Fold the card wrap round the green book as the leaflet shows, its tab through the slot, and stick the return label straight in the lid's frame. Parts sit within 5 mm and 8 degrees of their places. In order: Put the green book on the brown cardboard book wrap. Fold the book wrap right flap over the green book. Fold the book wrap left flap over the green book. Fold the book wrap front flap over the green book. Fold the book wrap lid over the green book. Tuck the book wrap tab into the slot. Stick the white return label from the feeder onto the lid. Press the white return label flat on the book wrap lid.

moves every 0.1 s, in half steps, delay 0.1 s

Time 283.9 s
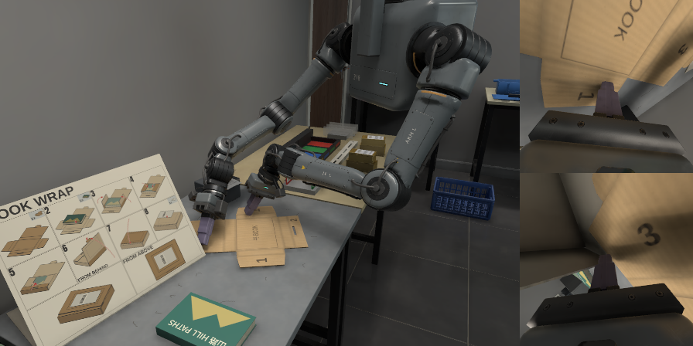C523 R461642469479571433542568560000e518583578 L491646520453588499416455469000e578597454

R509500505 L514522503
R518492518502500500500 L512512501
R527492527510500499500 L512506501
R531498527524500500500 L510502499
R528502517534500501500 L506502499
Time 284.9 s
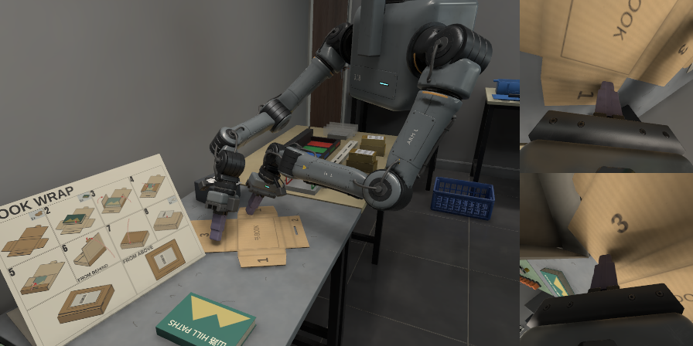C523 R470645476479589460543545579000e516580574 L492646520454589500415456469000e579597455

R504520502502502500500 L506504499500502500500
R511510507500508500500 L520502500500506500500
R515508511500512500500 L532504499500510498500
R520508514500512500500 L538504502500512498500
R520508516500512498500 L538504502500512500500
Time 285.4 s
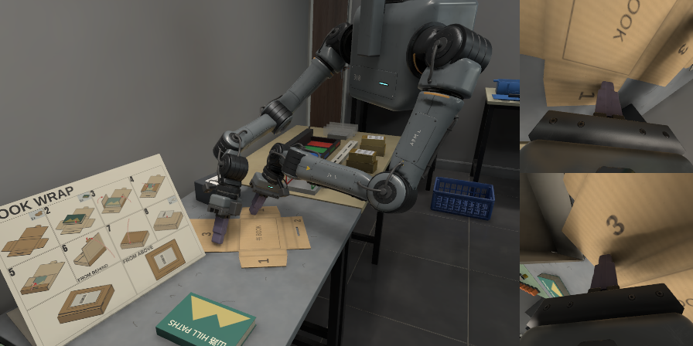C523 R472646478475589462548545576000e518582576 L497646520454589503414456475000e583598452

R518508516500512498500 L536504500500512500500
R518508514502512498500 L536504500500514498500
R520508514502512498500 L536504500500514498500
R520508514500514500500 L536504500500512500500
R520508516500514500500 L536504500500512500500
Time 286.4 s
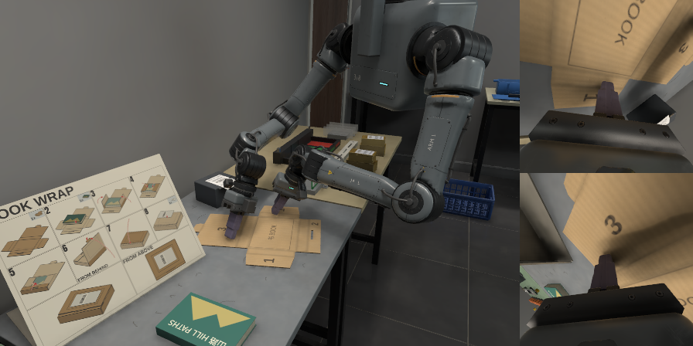C523 R481646484468589468563545563000e525588583 L515646520457589513410457495000e595600444

R505476506 L508472499
R498462500 L500462500
R500454500 L498452502
R502452500 L500452502
R500460500 L500460500
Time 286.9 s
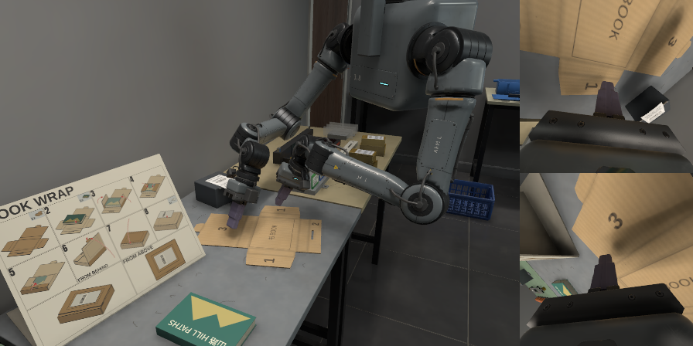C523 R481636485468589469565545562000e526589581 L516635520456589514410456497000e601603452

R498472500e510506481 L500472498
hold
R502498498
hold
hold
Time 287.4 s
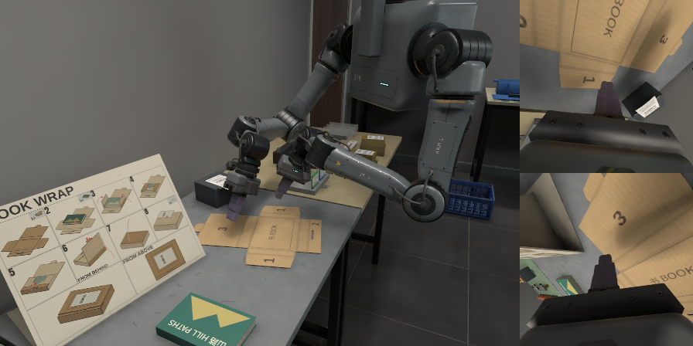C523 R481632485468589469565545562000e527590578 L516631520456589514410456497000e603605456

hold
hold
R496498500 L500500500
R494498499
hold
hold
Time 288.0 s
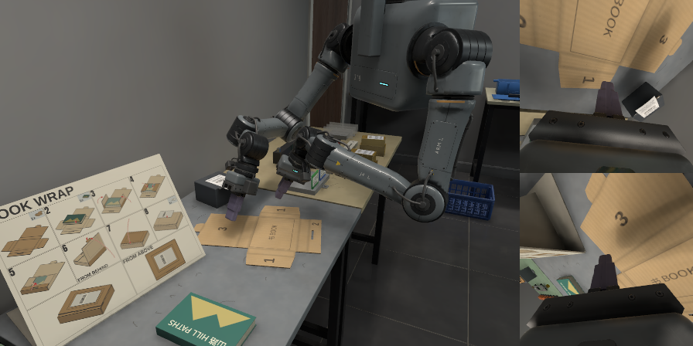C523 R480632485468589469565545562000e527590578 L516631520456589514410456497000e603605456

hold
B500500502
B501501510
B504501523
B506501538
B508501551
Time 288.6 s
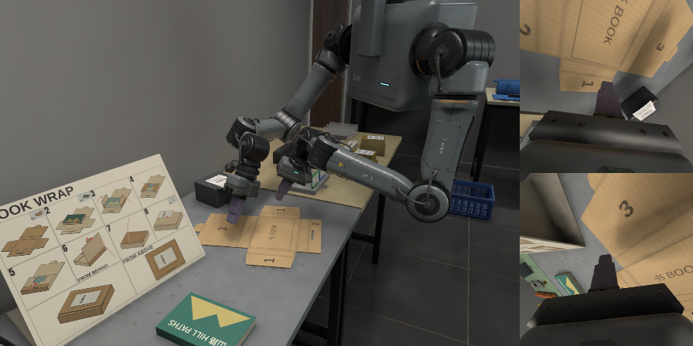C523 R483632476470589467560545566000e523590572 L516631513455589511411456491000e607605455

B510502561
B511503567
B511503571
B511502572
B511502569
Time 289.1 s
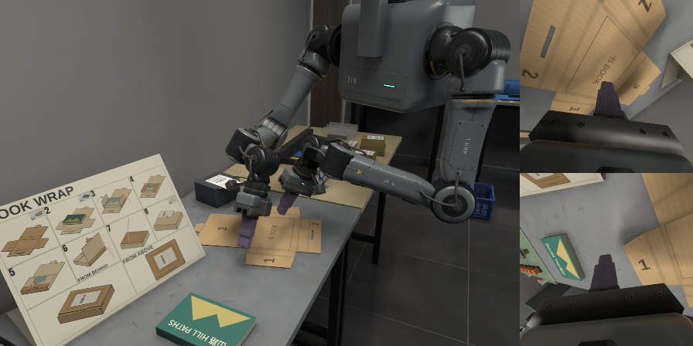C523 R495632443479589461542545579000e510590546 L518631488454589499416456468000e621605455

B510502563
B509502554
B507502543
R500500502 B504501530
B502500515
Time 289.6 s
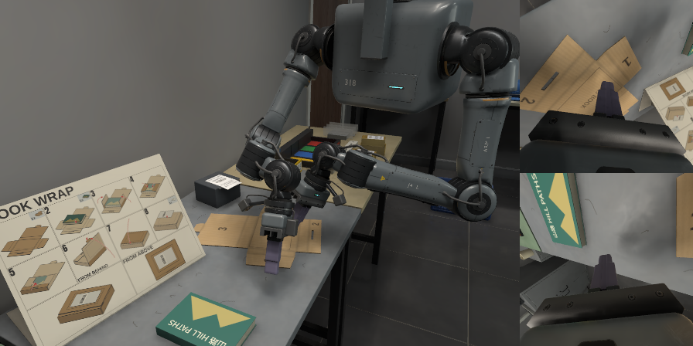C523 R510632421487589457526545586000e505590526 L524631469455589490423456453000e631605457

hold
hold
hold
hold
hold
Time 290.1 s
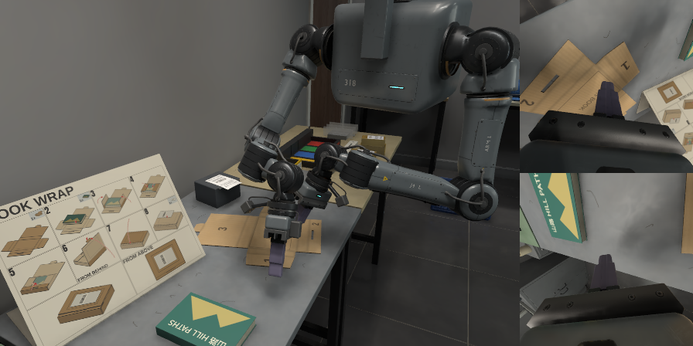C523 R510632421487589457526545586000e505590525 L524631469455589490424456453000e631605457

hold
R484500498502490504500 L494500479492506499500
R467500495503478510500 L487500455484514498500
R447498491504466516500 L477498428476522496500
R433498491506458519500 L473498410469528493500
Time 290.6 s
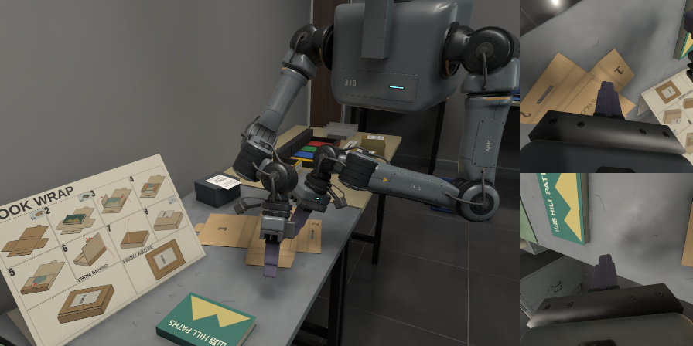C523 R504632420487589457509544589000e499586525 L521631460456588485419453465000e628603452

R429500489508454521500 L472498402465530491500
R429500489508452523500 L472498400465530491500
R427500489506452523500 L472500398465530489500
R427500489506452521500 L472498400465530488500
R427500491508452521500 L472498402464530486500
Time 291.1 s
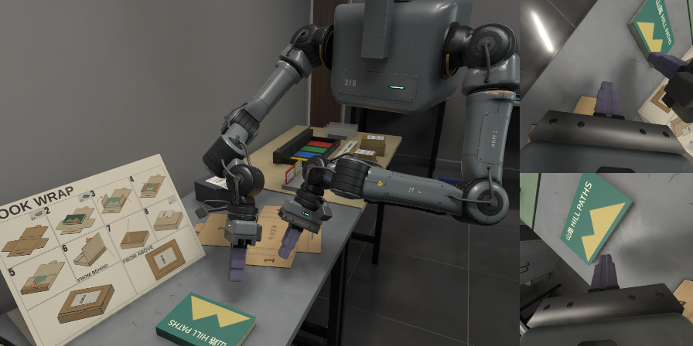C523 R484632417488590458460534585000e486574522 L513631433457584468410457506000e620593431

R427498489506452521500 L472498400466530485500
R429498489506452521500 L472498400466528483500
R429500491506454521500 L472498402466528483500
R429502491506458521500 L472502406470526485500
R433506491506464518500 L475506408475520486500
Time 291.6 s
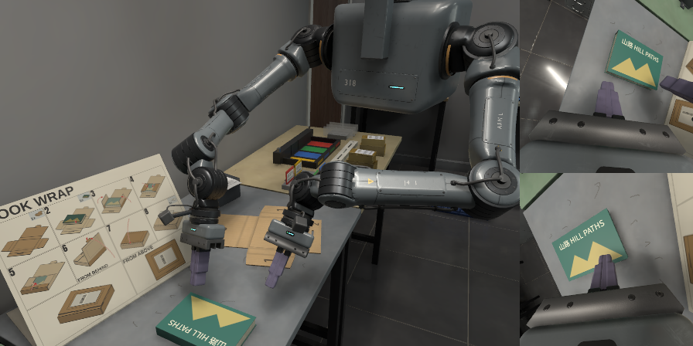C523 R464632415488590458422517561000e480562518 L505631406459578453412478541000e611575412

R439508490505470514500 L475512414479516488500
R441510492503478510500 L478514422485512489500
R453508495501484508500 L482512440489508493500
R467506495501490506500 L488510459494506497500
R484504498 L494508479496504498500
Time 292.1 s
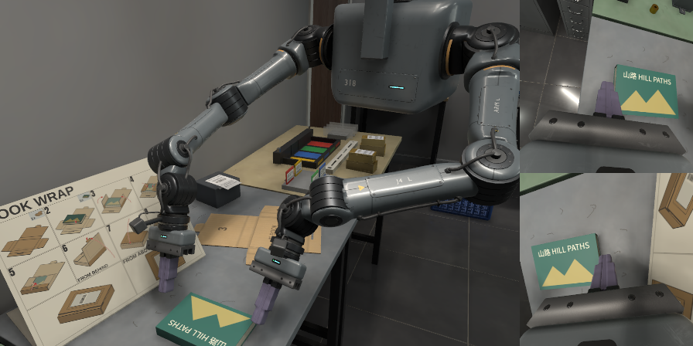C523 R450634413488590458411508545000e481556511 L500634387460575447415492552000e605566407

R494504499500498502500 L497504488
L500502496
hold
R500500500
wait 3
R498500500
hold
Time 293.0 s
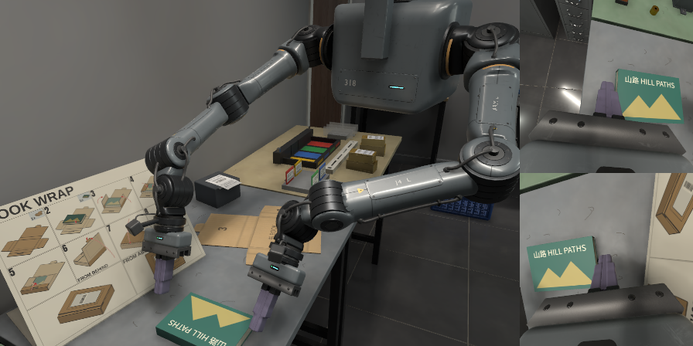C523 R449635412487590458410508544000e481555510 L499635385460574446415492553000e605565407

hold
hold
R504520500 L496522502
R510542497502500498500 L492542503
R518550494 L489548509
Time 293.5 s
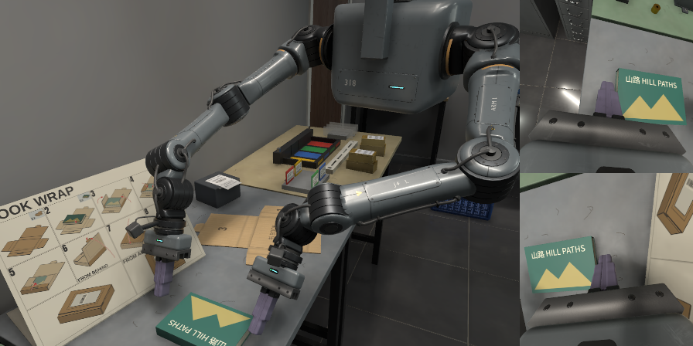C523 R449639412488590459410508544000e483556508 L498639386460574446415492553000e603566408

R519540490 L483540512
R521524490 L479524512
R519506490 L479506512
R511490493 L487490507
R508480495 L492480503
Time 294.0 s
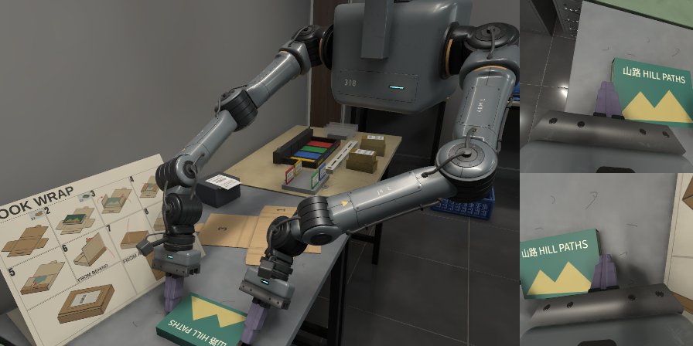C523 R454645410488591460411507544000e487558505 L495645388461574446415493552000e598567412

R507466493 L492466503
R505458493 L492458505
R505460493 L492460503
R506470495 L492468503
R508482495 L494480505
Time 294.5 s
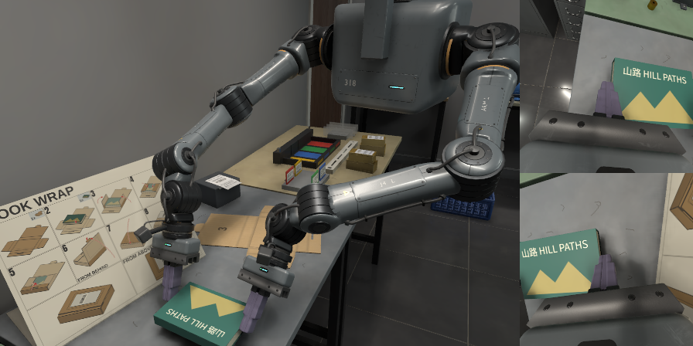C523 R453636410487591460411507545000e483556508 L494636388461574446415493552000e599566410

R508490495 L494488505
hold
hold
hold
R506492495 L492492505
R506484495e500492502 L492482505e500488500
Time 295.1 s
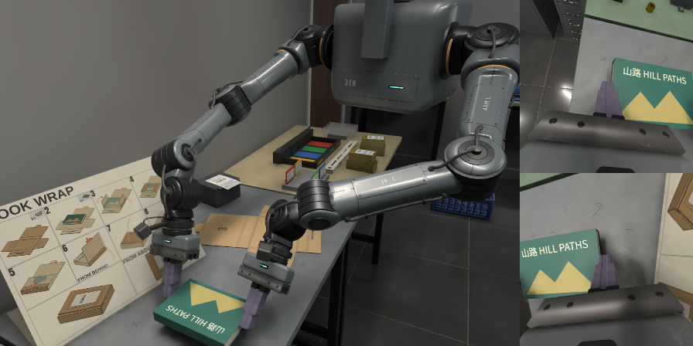C523 R454635410487591460411507544000e483555508 L495635388461574446415493552000e599565410

R505470493e502476502 L492468505e500472500
R505458493e500464502 L492454505e500462500
R505448493e496460502 L494446505e502460498
R508450495e496460502 L494450505e502462498
R508460495e500464502 L492458505e500462500
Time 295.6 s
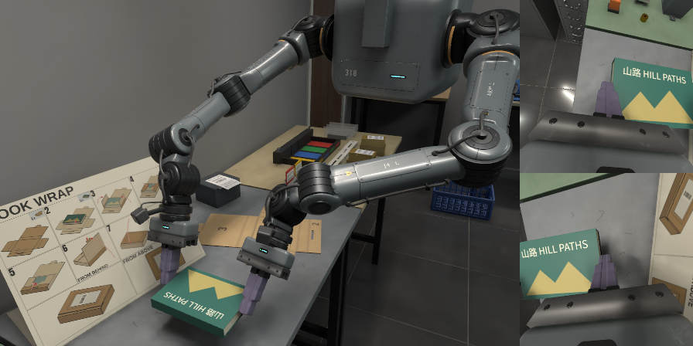C523 R453624410487591460411507545000e482546509 L495624388461574446415493552000e600556409

R508462495e502464500 L492460505e498462502
R508458495e500460500 L494458505e498460500
R507456493e500460500 L494456505e500460500
R505458493e500462500 L492456505e500460500
R508460495e500462500 L492458505e498460500
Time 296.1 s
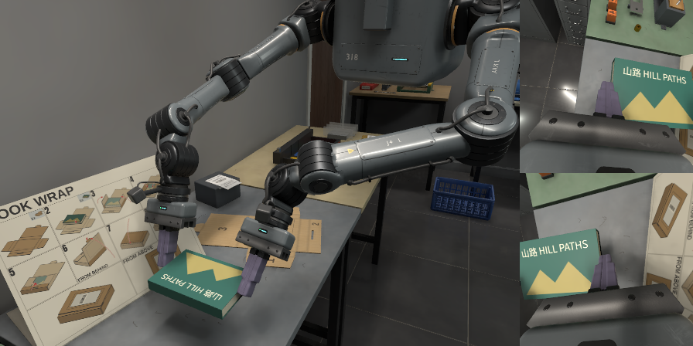C523 R453614410487591460411507545000e482536509 L495614388461574446415493552000e600546409

R508458495e500462500 L494458505e498460500
R507458493e500462500 L494458505e500460500
R507460493e502464500 L494460503e500462500
R508462495e502464500 L492460503e498460500
R506470495e504464498 L492468505e496460502
